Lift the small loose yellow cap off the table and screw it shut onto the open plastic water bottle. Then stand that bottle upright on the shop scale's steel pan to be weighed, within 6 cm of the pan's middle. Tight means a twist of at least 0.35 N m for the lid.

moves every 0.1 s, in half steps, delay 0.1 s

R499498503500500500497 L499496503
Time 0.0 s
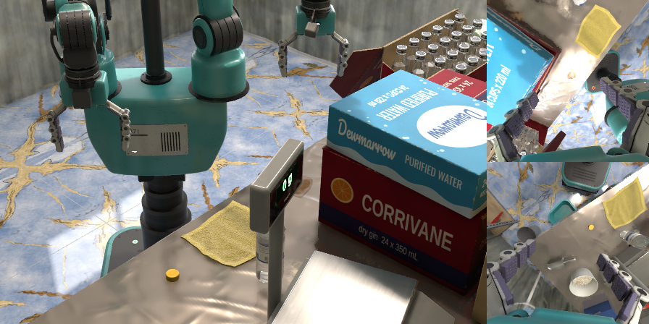C533 R423693561500600500600500504116e400615665 L538687632500600500400500496116e475605717

R503502503500492500500 L485494493491496499500
R512510504500478500491 L465490474478490499500
R525522506500456500500 L435482449460480495500
R536534506500436500493 L405476425442470491500
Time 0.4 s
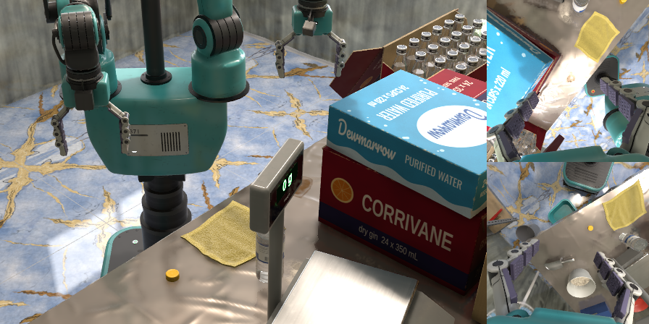C533 R424694562500600500599500510107e401615665 L535687630500600494400500493116e474606718

R545544507500420500500 L387470409430464487500
R550548508500412500494 L378468401422462483500
R554550508499408498500 L385472405426464482500
R557552510499406498493 L398478416431468480500
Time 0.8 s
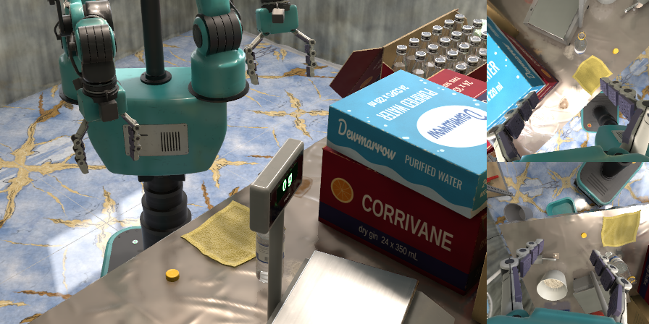C533 R432701562500600500586500552094e403616663 L518683615513591460404502473116e468610736

R557552510499404498500 L413490423438472482500
R557552510500404500494 L426498429445476482500
R556552508500406500500 L437516429448478480500
R556552508500406500493 L444532427451478477500
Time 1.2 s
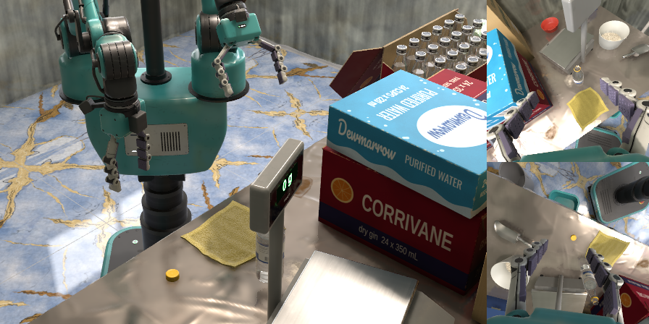C533 R441710564500600500547500588080e407618661 L505682603532571437410501456116e477613747

R553550506500410500500 L455552427453478476500
R550546508500414500500 L469568432458480479500
R545542507500420500495 L484582442465482480500
R543540508500424500500 L501596451473486484500
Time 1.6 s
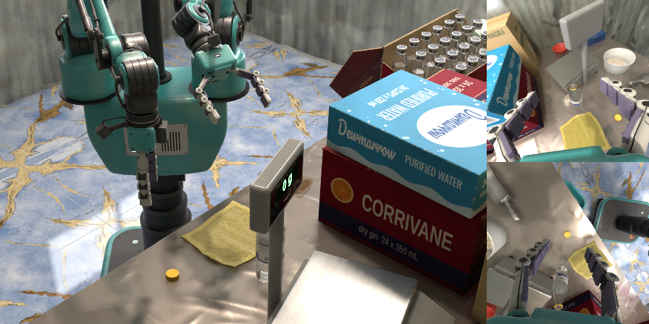C533 R450719564500600500498500600070e411621658 L498691590548549427416500445116e484607727

R539536507499430498500 L513602459480488486500
R532530506499444498500 L518590472486492490500
R524520506500460500500 L515568484492494494500
R513510506500476500500 L509538495497496497500
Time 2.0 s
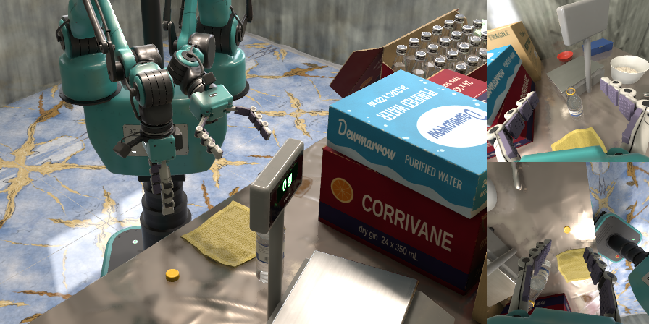C533 R456725565500600500462500592068e414624655 L500707583556535425420500440116e476607689

R506502504500488500497
R501498504 L501502502
hold
hold
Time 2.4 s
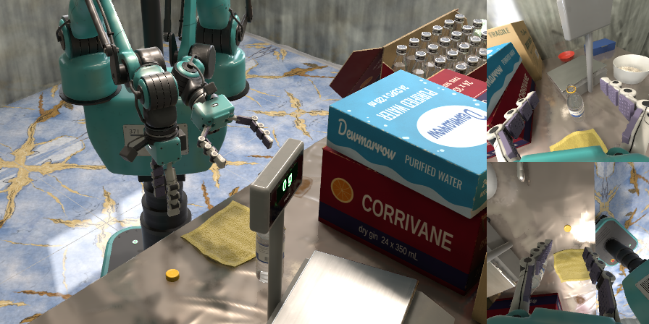C533 R457726565500600500455500589065e415625655 L501711583557534425421500439116e474610678

hold
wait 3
R497494503 L497494503
hold
hold
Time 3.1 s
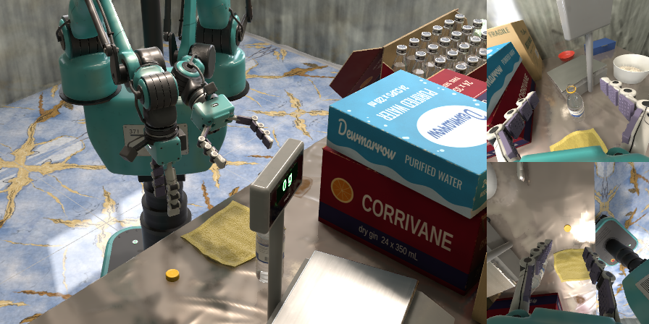C533 R457726565500600500455500589065e415625655 L501710583557534426421500439116e474610679

hold
L498496501
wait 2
R499498503 L499498503
R499506503e501514496 L499506503e499512498
R499520503e501528496 L499520503e499526498
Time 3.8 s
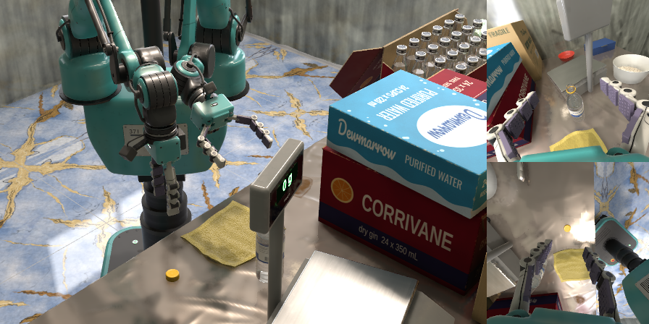C533 R457726566500600500455500589065e415625655 L501710583557534426421500439116e474610679

R498538501e501546496 L499538503e499542498
R498552501e502556495 L499552503e499554490
R498562501e504562492 L499562503e496562482
R499562503e502562493 L498562501e496564482
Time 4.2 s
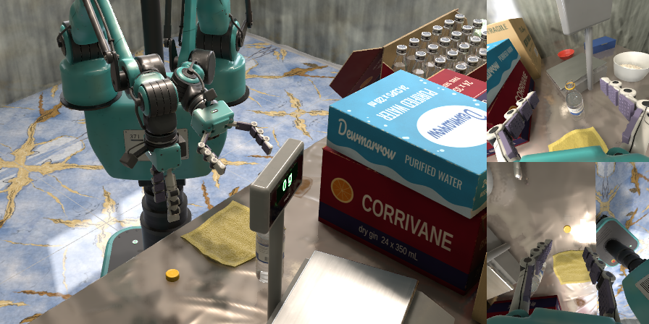C533 R457731566500600500455500589065e415630655 L501716583557534426421500439116e474615679

R499558503e502562495 L498558501e499562490
R499556503e501562496 L499558503e500560494
R499552503e501560497 L499552503e499558498
R499554503e501560496 L499554503e501558496
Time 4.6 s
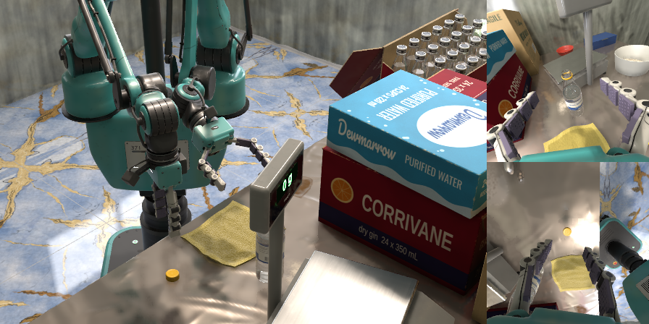C533 R457742566500600500455500589065e415640654 L501726583557534426421500439116e474626677

R499554503e501560496 L498552501e499558498
R499556503e501560496 L499554503e499558496
R499552503e501560496 L499552503e499556498
R500552500e501560496 L499552503e499556496
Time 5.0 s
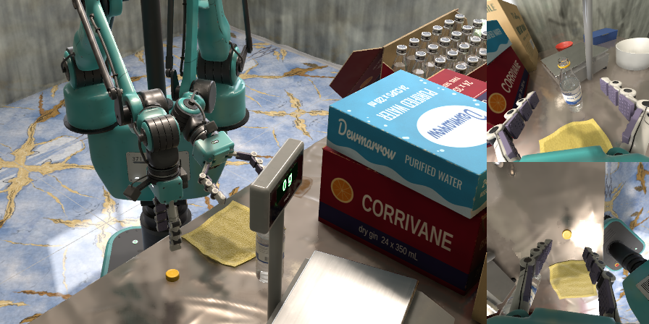C533 R457751566500600500455500589065e415649654 L501736583557534426421500439116e474635677

R500550500e501558496 L499550503e499556498
R498548501e501558497 L499550503e500554500
R499542503e500554500 L499542503e503552509
R499530503e499546503 L499532503e503542516
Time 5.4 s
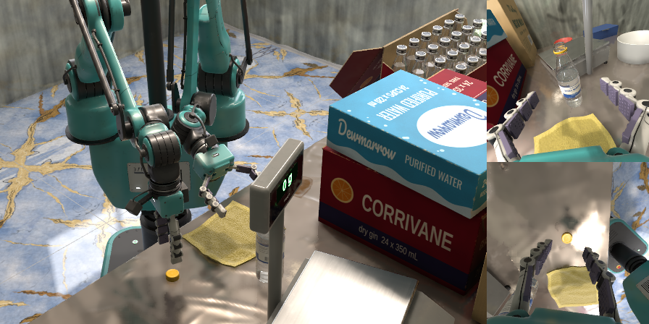C533 R457760565500600500455500589065e416658654 L501745583557534426421500439116e474644677

R499516503
hold
hold
hold
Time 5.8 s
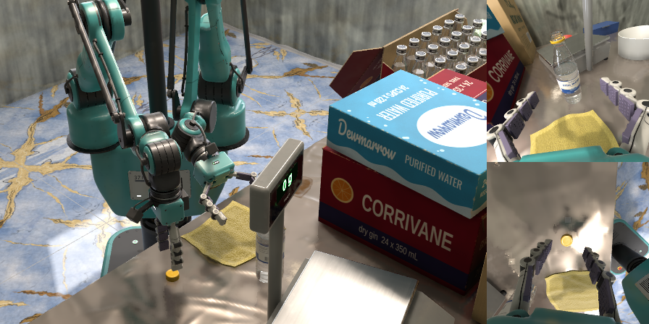C533 R457764566500600500455500589065e415663655 L501749583558534426421500439116e474649680

R500514500500500500497 L513506483
R502530499 L530514464500500500493
R502546499500500500492 L549524442
R503554497500500500490 L557528429500500500480
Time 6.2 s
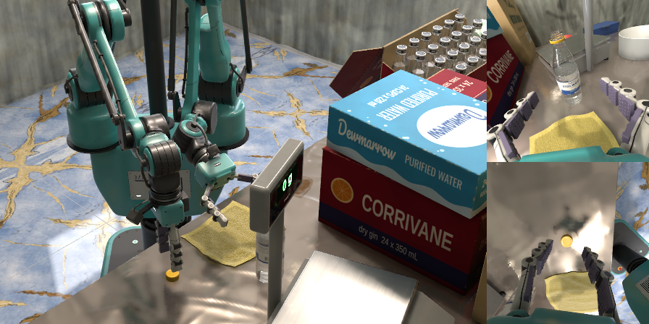C533 R457766566500600500455500589062e416664654 L502750581557534426421500439116e475650677

R502548499 L559524428
R500538500500500500496 L554516432500500500492
R499528503 L544508446
R499520503 L532504459
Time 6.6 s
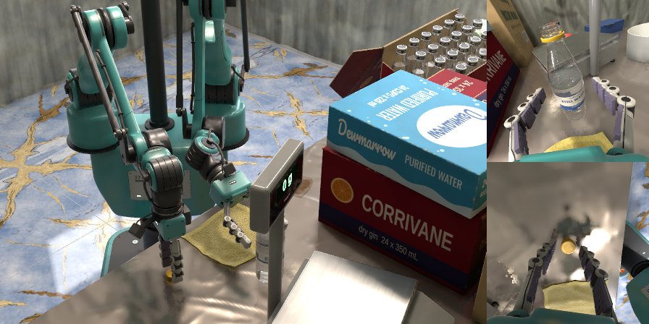C533 R458775565500600500455500589048e417667651 L512754569557534426421500439088e478654667

R499512503 L517500477
hold
hold
hold
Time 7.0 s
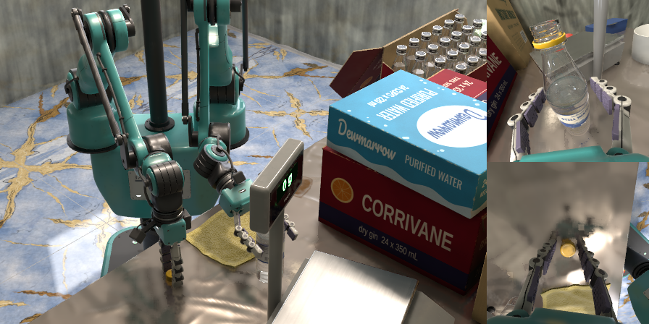C533 R458777565500600500455500589048e418668650 L516755564557534426421500439088e480656664

R500502500500500500490 L500496500500500500467
R500502500500500500490
R499502503500500500490
R499502503500500500490
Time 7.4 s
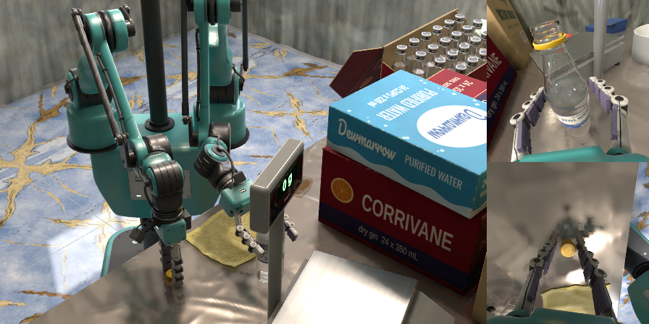C533 R458777565500600500455500589041e418668650 L516755564557534426421500439075e480656664

R498502501500500500484
hold
R500502500
L498498501500500500493
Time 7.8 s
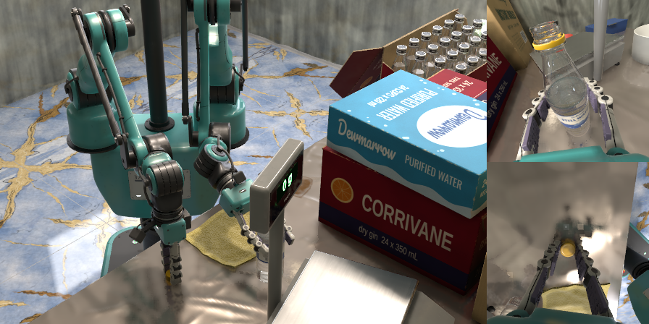C533 R458777565500600500455500589030e418668650 L516755564557534426421500439059e480656664

R500496500 L498492501
R500484500500500500490 L499478503
R500468500 L499464503
R499452503 L499450503
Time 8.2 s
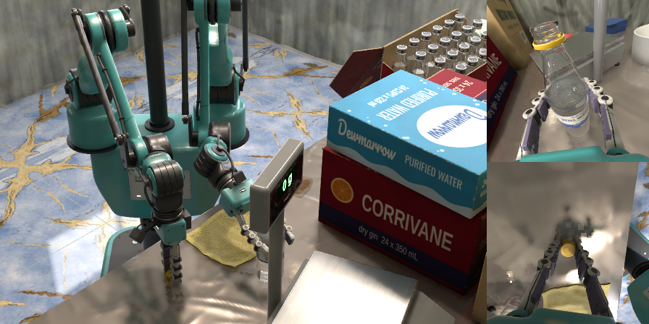C533 R458777565500600500455500589030e418668650 L516754563557535426421500439058e480655665

R498454505 L498452505
L497466503
R498486501
hold
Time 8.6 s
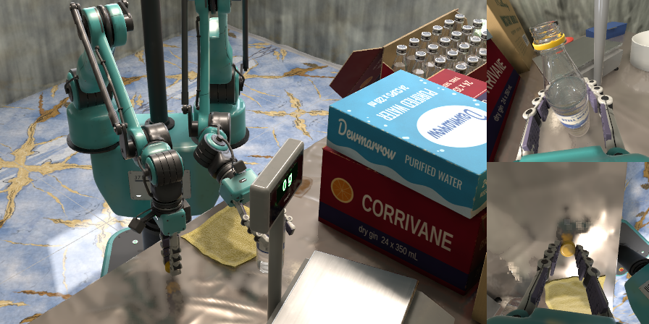C533 R458771565500600500455500589030e417666652 L516748564557535426421500439058e480652672

hold
hold
R499472503500494500500 L483488506
R499446503500484500500 L465484508500504500500
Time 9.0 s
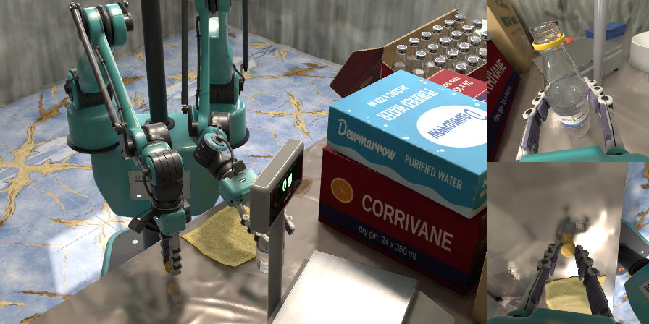C533 R458770565500600500455500589030e417666653 L516748564557534426421500439058e480652672

R504406505500468500500 L439480513498510501500
R506376506497454499500 L419484518498516501500
R513354508497440499500 L401488520498522501500
R516344509497432499500 L395492521500524500500
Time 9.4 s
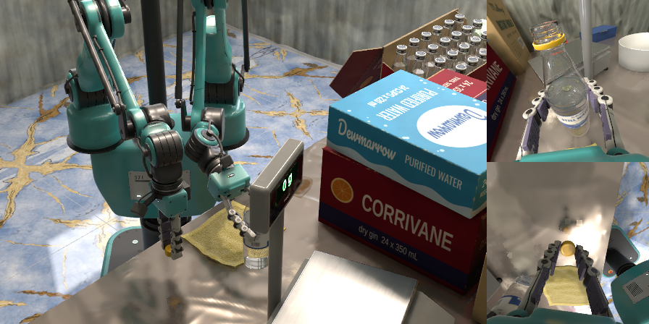C533 R459756565500600500439500580030e415662656 L507746565553534422418500443058e478650675

R518338508500426500500 L397494520500526500500
R519336510500424500500 L407496518500524500500
R520336510500422500500 L425496516500520500500
R528340513500422500500 L443496512500516500500
